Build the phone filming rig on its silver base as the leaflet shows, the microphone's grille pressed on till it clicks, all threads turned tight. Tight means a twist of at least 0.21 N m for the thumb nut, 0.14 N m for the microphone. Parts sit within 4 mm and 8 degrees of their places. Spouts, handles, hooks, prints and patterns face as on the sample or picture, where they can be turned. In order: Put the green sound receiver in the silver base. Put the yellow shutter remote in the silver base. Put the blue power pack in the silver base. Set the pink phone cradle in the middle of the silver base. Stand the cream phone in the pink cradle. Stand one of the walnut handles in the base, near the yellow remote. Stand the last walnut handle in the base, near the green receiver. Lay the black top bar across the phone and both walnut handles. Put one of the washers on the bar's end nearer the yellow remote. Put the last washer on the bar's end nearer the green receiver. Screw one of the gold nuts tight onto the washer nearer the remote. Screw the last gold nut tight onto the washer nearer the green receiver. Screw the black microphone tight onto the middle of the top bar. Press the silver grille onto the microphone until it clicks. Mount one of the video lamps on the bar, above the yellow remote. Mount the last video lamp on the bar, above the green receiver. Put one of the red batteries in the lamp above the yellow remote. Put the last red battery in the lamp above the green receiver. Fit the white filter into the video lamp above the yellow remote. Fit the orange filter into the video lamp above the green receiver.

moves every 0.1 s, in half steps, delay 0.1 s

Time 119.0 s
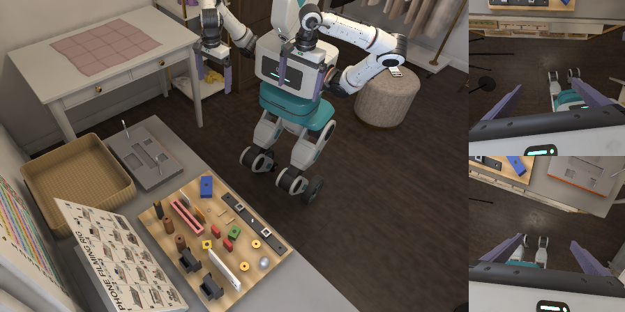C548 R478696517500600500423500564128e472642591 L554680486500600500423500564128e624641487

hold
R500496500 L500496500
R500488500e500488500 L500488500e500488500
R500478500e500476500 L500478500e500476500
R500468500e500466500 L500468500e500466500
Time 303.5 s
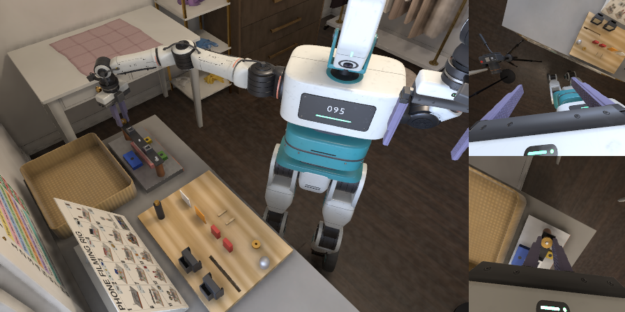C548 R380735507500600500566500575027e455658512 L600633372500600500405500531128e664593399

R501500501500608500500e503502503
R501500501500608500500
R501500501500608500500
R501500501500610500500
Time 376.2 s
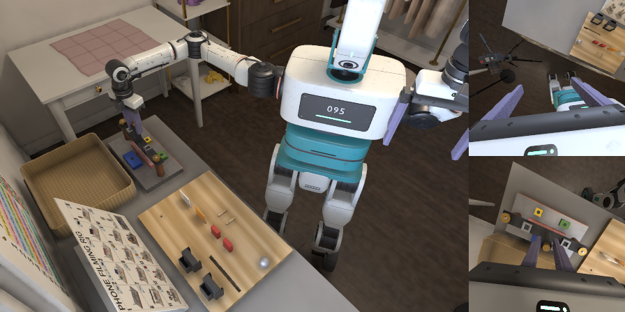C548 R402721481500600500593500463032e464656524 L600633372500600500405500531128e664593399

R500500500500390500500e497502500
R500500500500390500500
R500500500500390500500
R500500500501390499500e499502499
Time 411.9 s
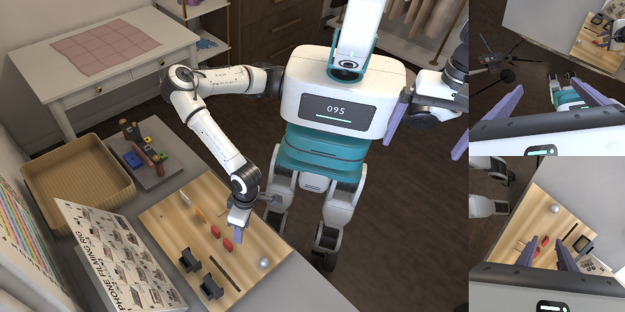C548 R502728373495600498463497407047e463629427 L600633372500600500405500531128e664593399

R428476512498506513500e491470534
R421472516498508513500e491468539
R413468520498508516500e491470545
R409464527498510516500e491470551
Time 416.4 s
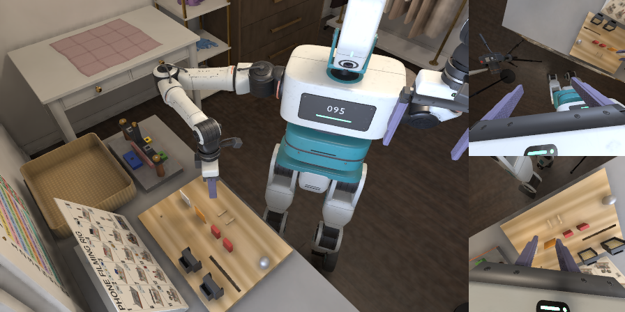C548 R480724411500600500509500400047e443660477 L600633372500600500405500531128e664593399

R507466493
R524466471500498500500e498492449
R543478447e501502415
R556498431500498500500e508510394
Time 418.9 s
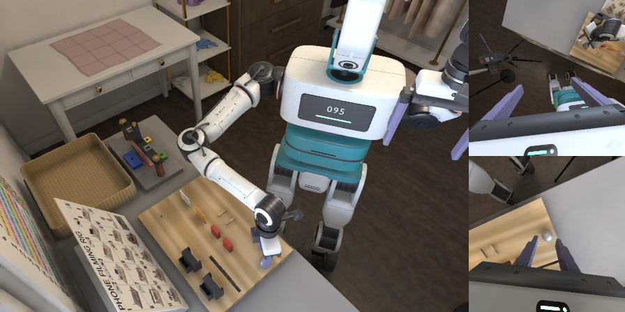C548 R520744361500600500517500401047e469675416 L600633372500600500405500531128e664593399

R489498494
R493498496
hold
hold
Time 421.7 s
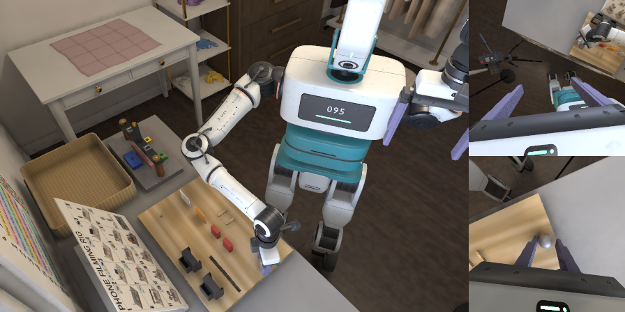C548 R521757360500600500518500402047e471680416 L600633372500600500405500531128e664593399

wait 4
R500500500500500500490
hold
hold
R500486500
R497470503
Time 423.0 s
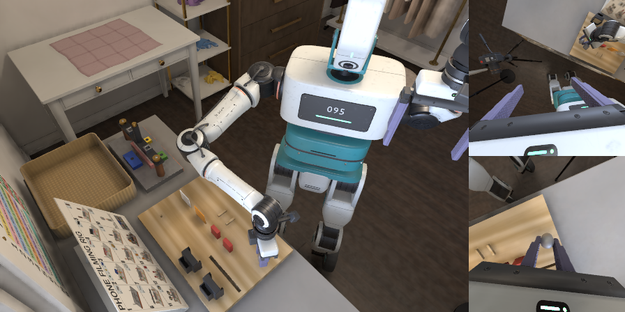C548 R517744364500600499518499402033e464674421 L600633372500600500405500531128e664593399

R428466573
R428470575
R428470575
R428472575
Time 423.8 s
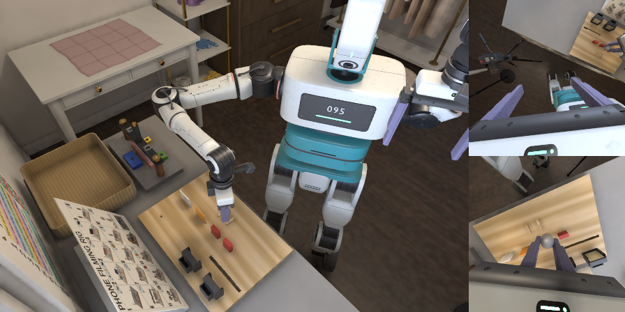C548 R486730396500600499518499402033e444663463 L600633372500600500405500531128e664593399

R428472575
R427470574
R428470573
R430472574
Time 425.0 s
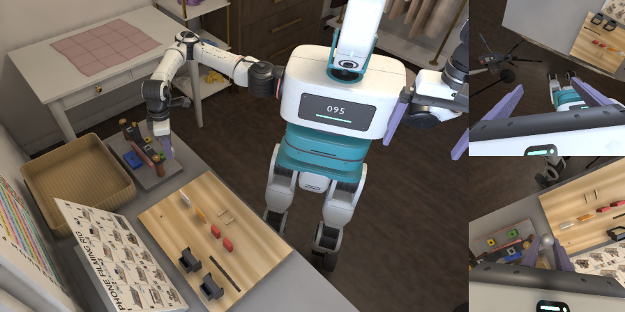C548 R437711445500600499518499402033e459651519 L600633372500600500405500531128e664593399

R427472574e520500523
R427470574e517506520
R428472575e515490516
R428472575e511474509
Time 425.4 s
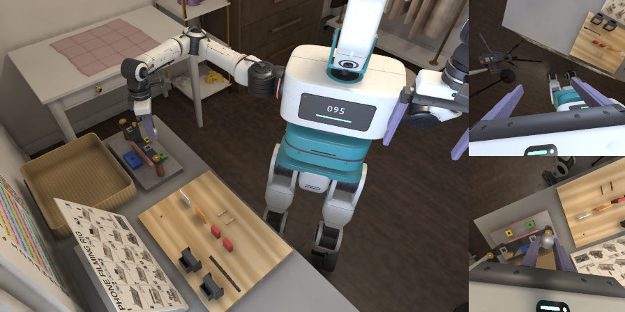C548 R421704462501600499518499402033e464650523 L600633372500600500405500531128e664593399

R428474573e504476501
R433482568e500476497
R447508552e499482496
R464532535e503492500
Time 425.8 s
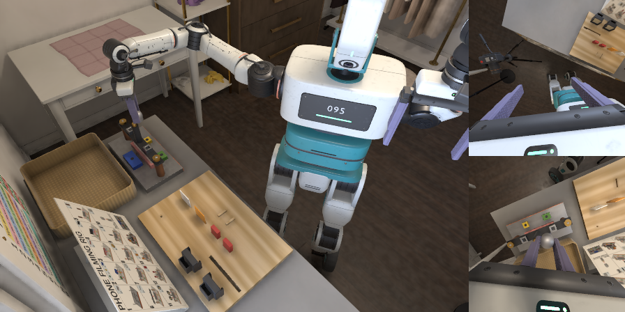C548 R406700477501600499518499402033e464645523 L600633372500600500405500531128e665593399

R481538515e501502501
R494532506
R500520500
hold
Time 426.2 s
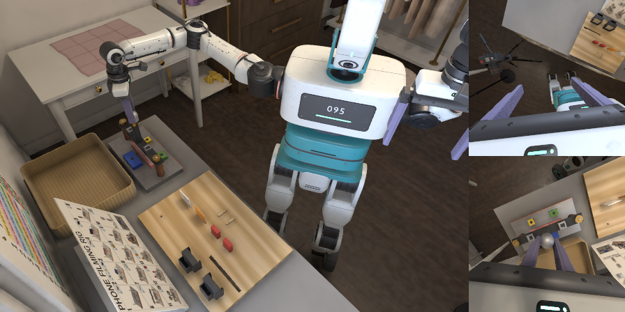C548 R403707481500600500518500402033e465646524 L600633372500600500405500531128e664593399

hold
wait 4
R499502501
R497506500
R497510500
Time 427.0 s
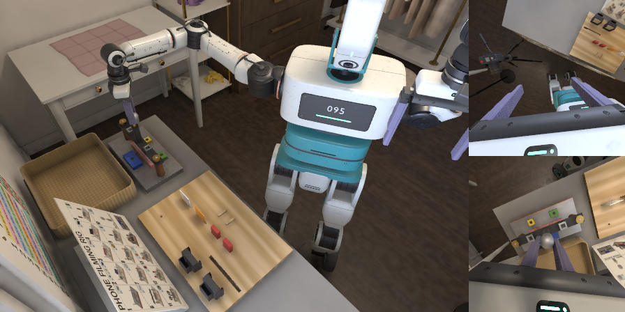C548 R403708481500600500518500402033e464646524 L600633372500600500405500531128e664593399

R500510500
R501510501
R500510500
R500510500
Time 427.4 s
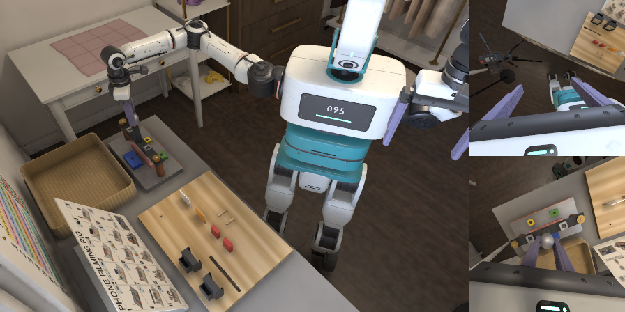C548 R403710481500600500518500402033e465646524 L600633372500600500405500531128e664593399

R500512500
R500516500
R499520499501500499500
R497502500
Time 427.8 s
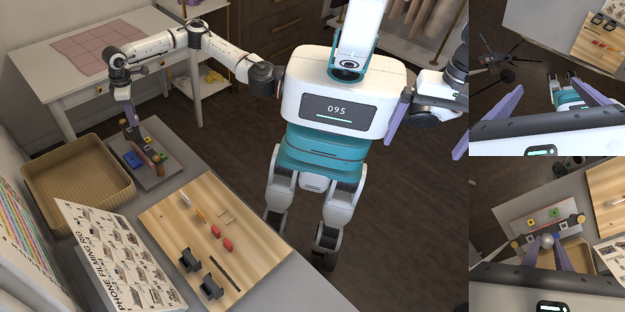C548 R403710481499600500518500402033e465646524 L600633372500600500405500531128e664593399

R497502500
R499502499500500500500
hold
hold
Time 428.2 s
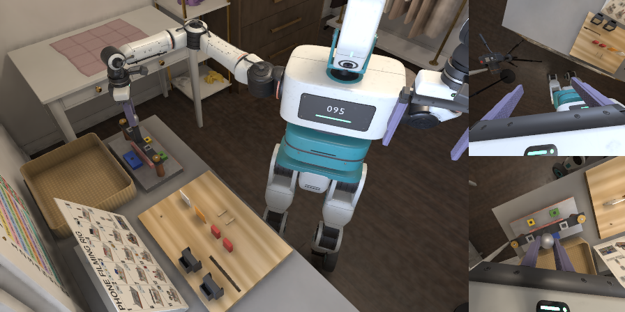C548 R402710481499600500518500402033e464646524 L600633372500600500405500531128e664593399

R500502500
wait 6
R500498500
R500494500
hold
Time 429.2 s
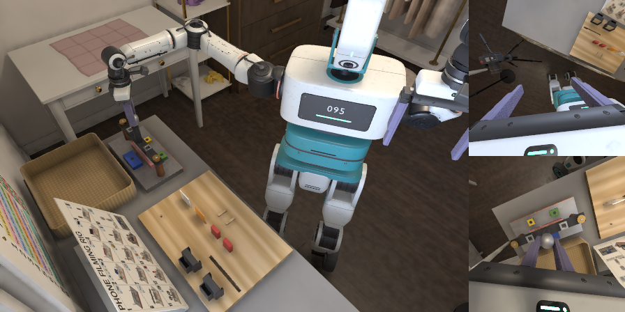C548 R403709481500600500518500402033e465646524 L600633372500600500405500531128e664593399

R500498503
R500506503
R499512501
hold
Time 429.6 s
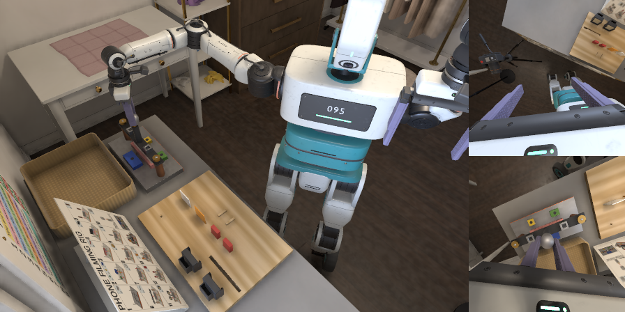C548 R403710481500600500518500402033e465645524 L600633372500600500405500531128e664593399

R500506500
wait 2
R500500500
R499494499
hold
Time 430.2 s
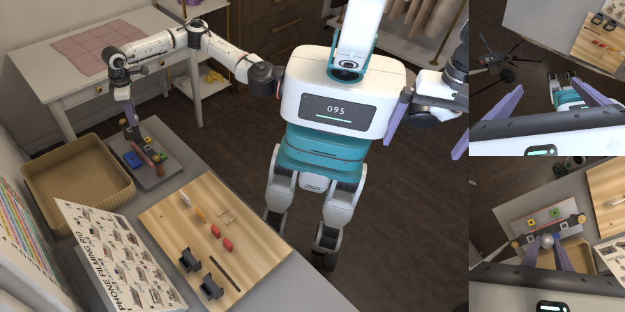C548 R402710481500600500518500402033e465645524 L599633372500600500405500531128e664593399

R500498497
R500506497
R499512499
hold
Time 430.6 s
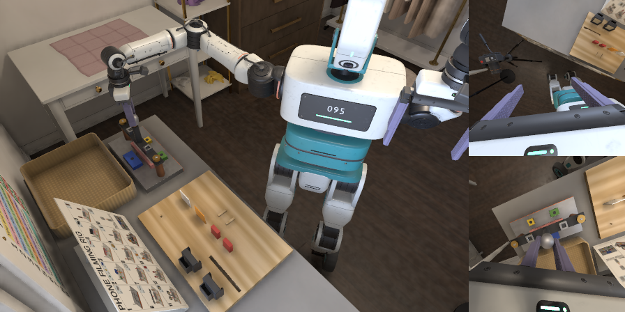C548 R402710481500600500518500402033e464645523 L600633372500600500405500531128e664593399

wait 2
R500500500
R500494500
R501494501
R503498503
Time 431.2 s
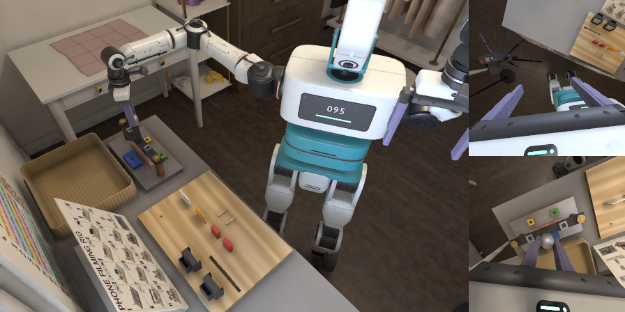C548 R402709481500600500518500402033e464645524 L599633372500600500405500531128e664593399

R503506503
R501510501
R500508500
hold
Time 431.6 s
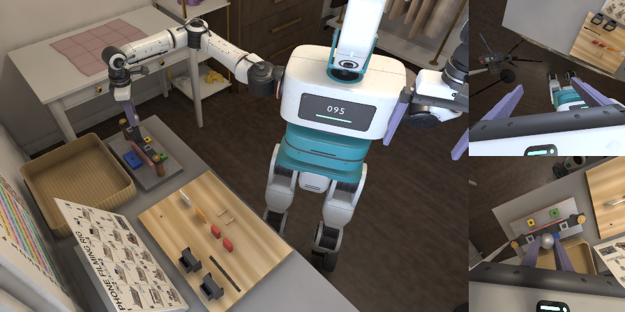C548 R403710481499600500518500402033e465645524 L600633372500600500405500531128e664593399

hold
R500500500
R500494500
R500494497
R500498497
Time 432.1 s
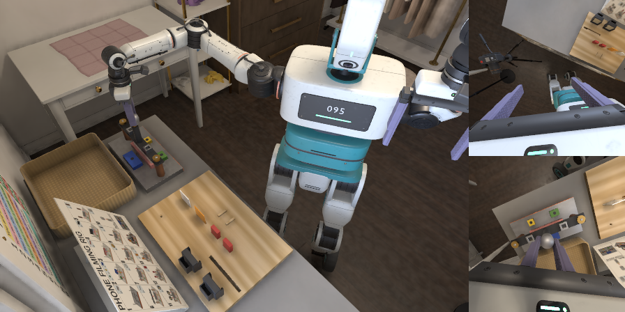C548 R403709481500600500518500402033e465645524 L600633372500600500405500531128e664593399

R499506499
R499510499
R500508500
hold
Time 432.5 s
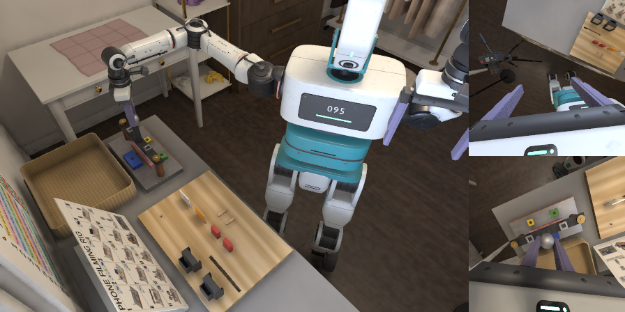C548 R403710481499600500518500402033e465645524 L600633372500600500405500531128e664593399

hold
R500500500
R500494500
R497494500
R496498501
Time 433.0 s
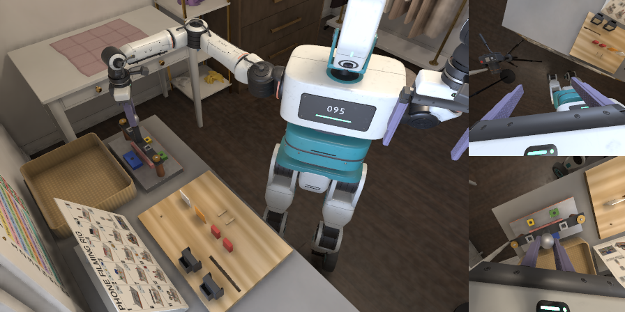C548 R403709481500600500518500402033e465645524 L599633372500600500405500531128e664593399

R497506503
R499510501
R500508500
hold
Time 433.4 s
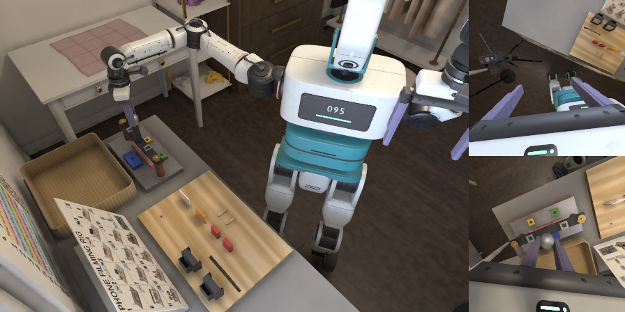C548 R402710481500600500518500402033e464645523 L600633372500600500405500531128e664593399

hold
R500500500
R500494500e500504500
R501492501e497506500
R504496501
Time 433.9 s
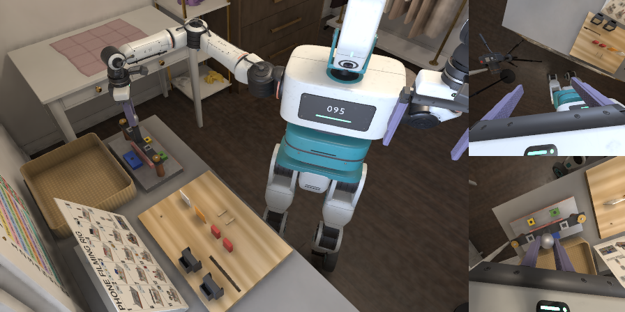C548 R402709481500600500518500402033e464646524 L599633372500600500405500531128e664593399

R504506501
R501512501
R500508500
R500506500
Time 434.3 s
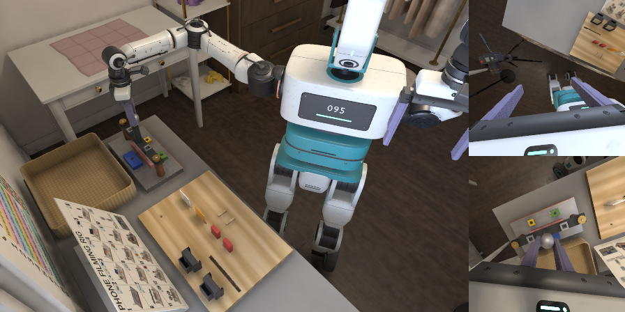C548 R403710481499600500518500402033e465646524 L600633372500600500405500531128e665593399

hold
hold
R500500500
R499494499
R499492496
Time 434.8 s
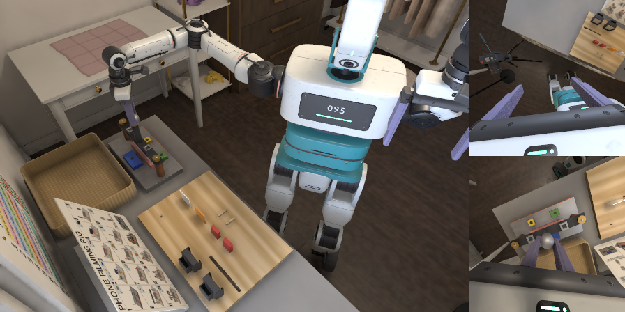C548 R403710481500600500518500402033e465645524 L600633372500600500405500531128e665593399

R499496493
R497506494
R499512499
R500510500
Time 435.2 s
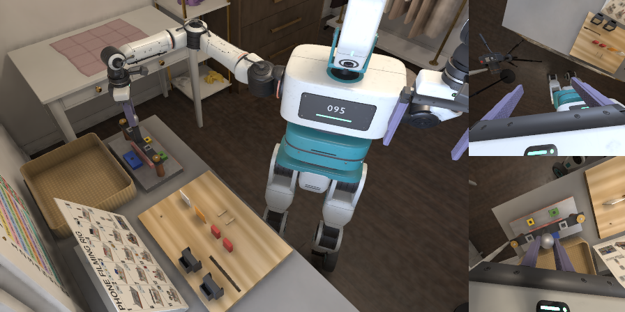C548 R402710480500600500518500402033e464645523 L600633372500600500405500531128e665593399

hold
hold
R500500500
R501494501
hold
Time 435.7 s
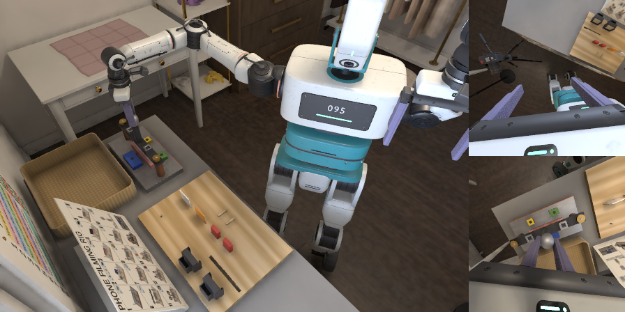C548 R402710480500600500518500402033e464645523 L600633372500600500405500531128e665593399

R504498501
R504506501
R501510501
R500508500
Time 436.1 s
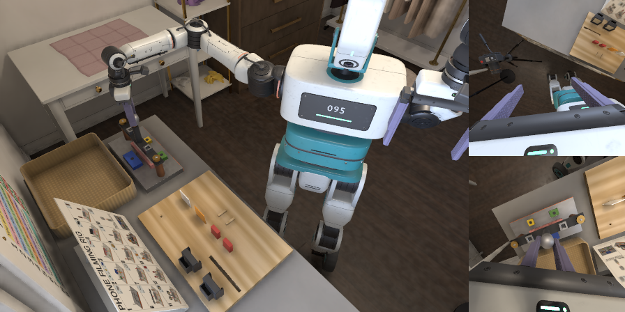C548 R403710481500600500518500402033e465645524 L600633372500600500405500531128e665593399

hold
hold
R500498500
R499492501
R490492501
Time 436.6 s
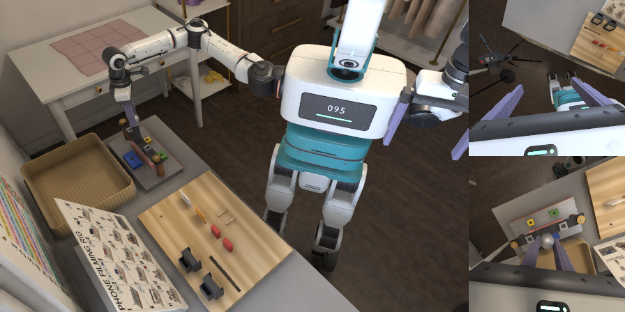C548 R403710480500600500518500402033e465645524 L600633372500600500405500531128e665593399

R484494501
R489498500
hold
hold
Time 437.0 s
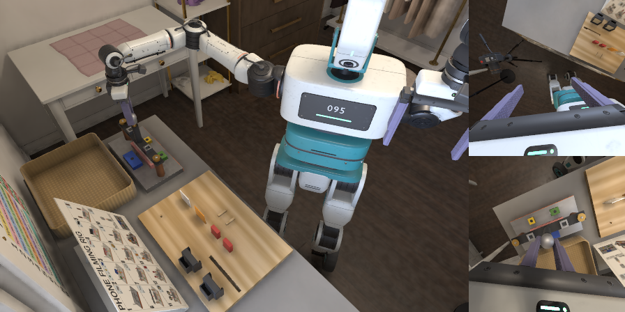C548 R401709481500600500518500402033e463645523 L600633372500600500405500531128e665593399

hold
hold
R499502499
R500504500
R500508500
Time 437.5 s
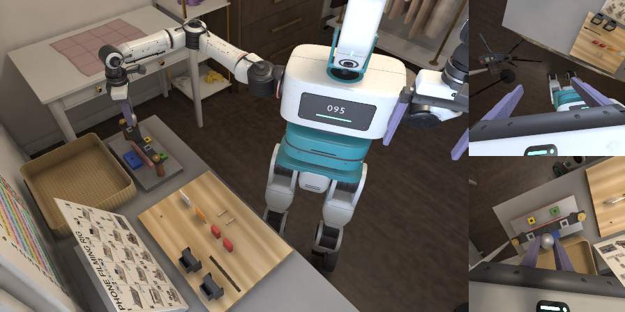C548 R401709481500600500518500402033e463645522 L600633372500600500405500531128e665593399

R500510500
R500512500
R500514500
R500518500
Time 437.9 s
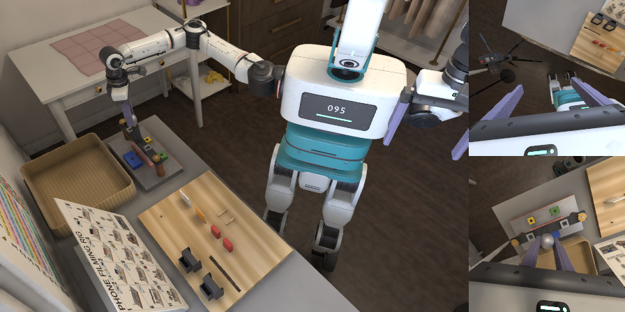C548 R401710481499600500518500402033e463645522 L600633372500600500405500531128e665593399

R500502500
R500502500
hold
hold
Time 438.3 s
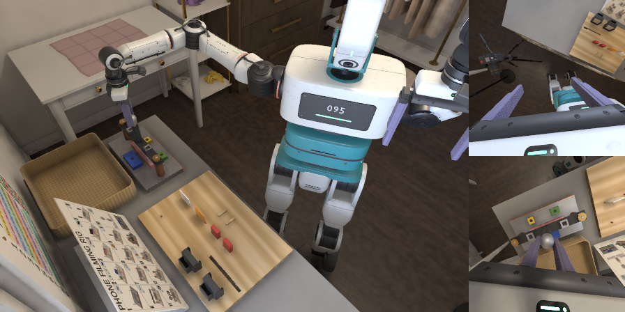C548 R401710481500600500518500402033e463645522 L600633372500600500405500531128e665593399

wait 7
R500500500
R501498501
R503496500
R503498500
R503506500
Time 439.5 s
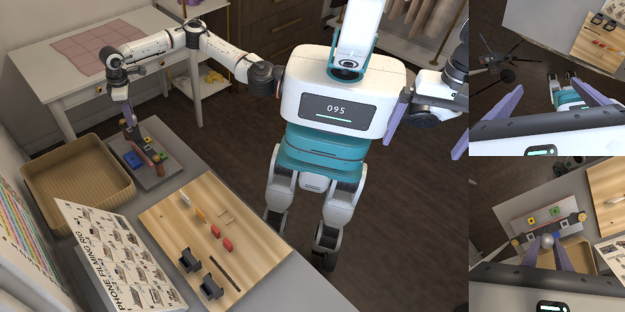C548 R401710481500600500518500402033e464645523 L600633372500600500405500531128e665593399

R500512500
hold
R500504500
R500502500
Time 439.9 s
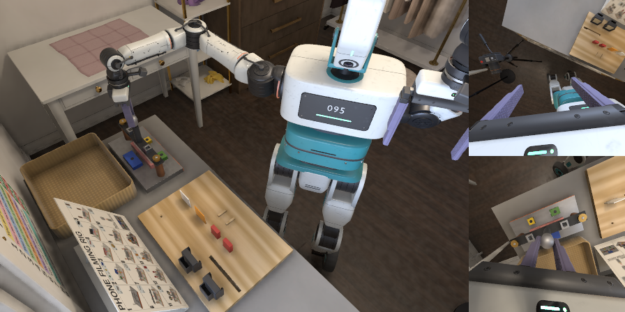C548 R401711481500600500518500402033e464645523 L600633372500600500405500531128e665593399

hold
hold
R500502500
R500506500
R500508500
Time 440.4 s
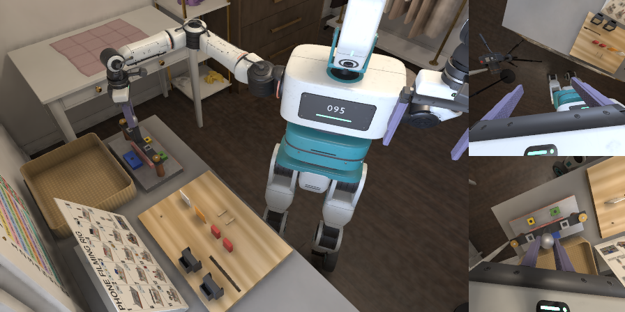C548 R401712481500600500518500402033e464645523 L600633372500600500405500531128e665593399

R500508500
hold
hold
R500510500
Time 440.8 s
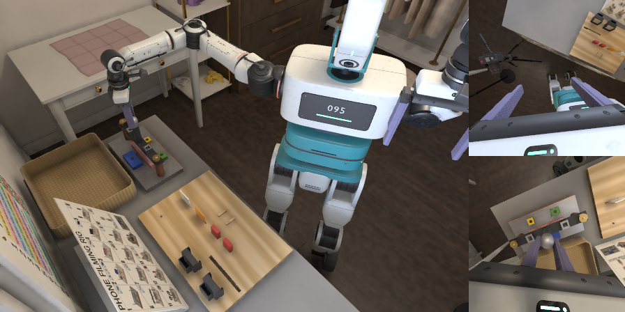C548 R401713481500600500518500402033e464645523 L600633372500600500405500531128e665593399

R500518500
R500524500
R500532500
R500538500
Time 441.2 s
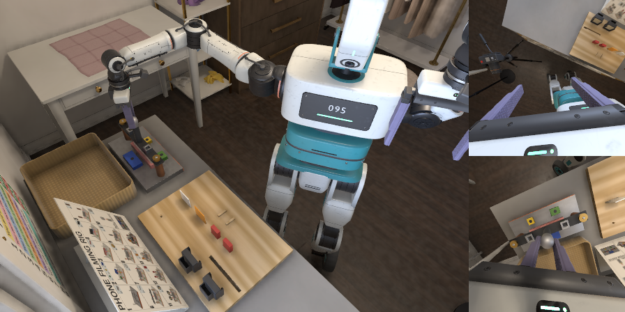C548 R401713481499600500518500402033e464645523 L600633372500600500405500531128e665593399

R500542500
R500544500
hold
hold
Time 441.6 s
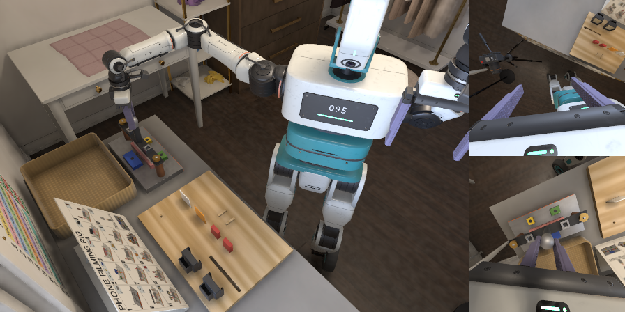C548 R401714481498600499518500402033e464645523 L601633372500600500405500531128e665593399

hold
R500528500
R500518500
R500508500
R500500500
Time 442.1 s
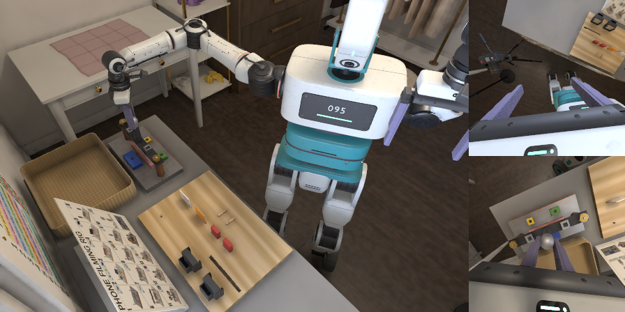C548 R401714481499600500518500402033e464645523 L600633372500600500405500531128e665593399

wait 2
R500498500
hold
R500498500501500499510
R500498500501500499507
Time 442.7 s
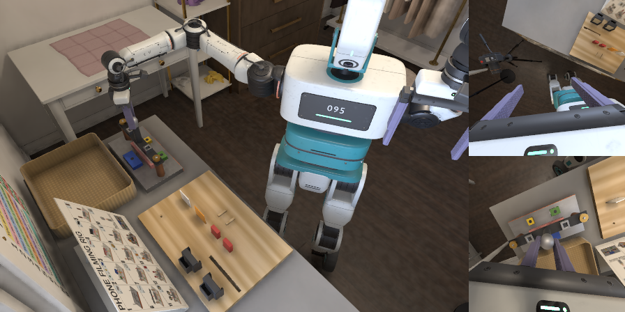C548 R401714481500600500518500402033e464645523 L600633372500600500405500531128e665593399

hold
hold
hold
hold
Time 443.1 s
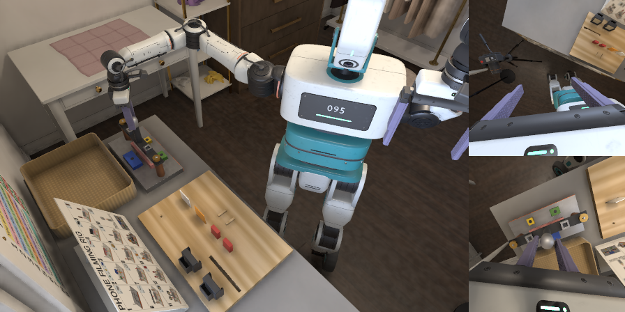C548 R401713481500600500518500402040e464645523 L600633372500600500405500531128e665593399

R500500500
R500486500
R500468500e500502500
R501448499e499500499
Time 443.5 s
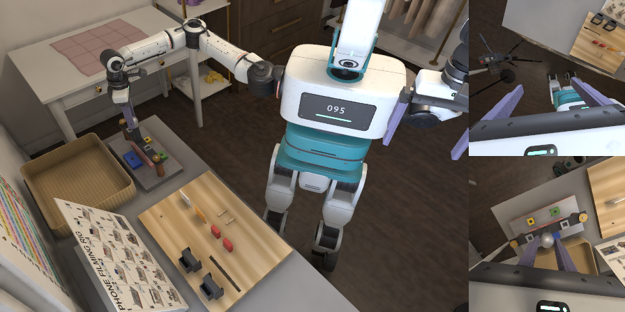C548 R401710481500600500518500402040e464645523 L600633372500600500405500531128e665593399

R503436492500496500500e494498494
R516444470500484500500e496492493
R528460448500474500500e492494489
R535486433500468500500e485506484
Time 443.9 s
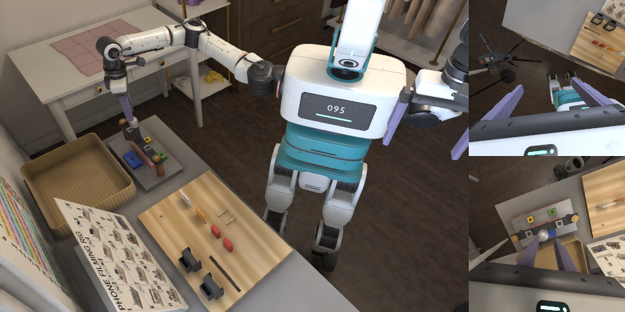C548 R404698475500600500528500404040e462643521 L600633372500600500405500531128e665593399

R536508428500464500500
R536520428500462500500
R538520430500464500500
R539520428500464497500
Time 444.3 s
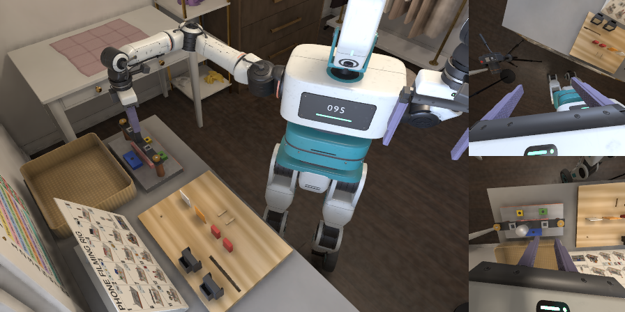C548 R413701459499600500554501416040e459645517 L600633372500600500405500531128e665593399

R536520428499464499500
R536520428499464499500
R536518428500464500500
R536518428500464500500
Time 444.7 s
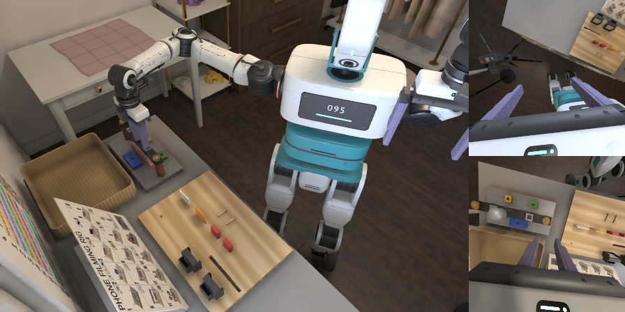C548 R421705443500600501575501434040e454647510 L600633372500600500405500531128e665593399

R536520428499464499500
R536520428499464499500
R536518428500466500500
R538518430500466500500
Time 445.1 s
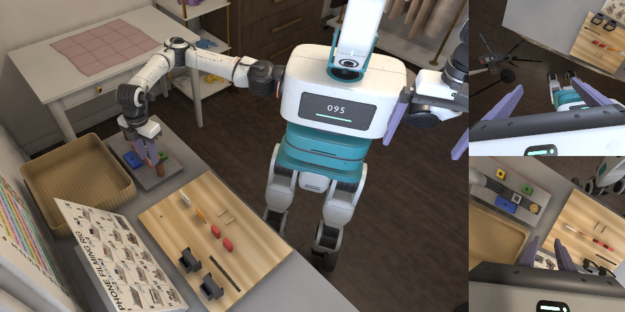C548 R429709427500600501590500457040e448651499 L600633372500600500405500531128e665593399

R538518430500464500500
R536518428499464499500
R536520428497464500500
R536520428499464501500
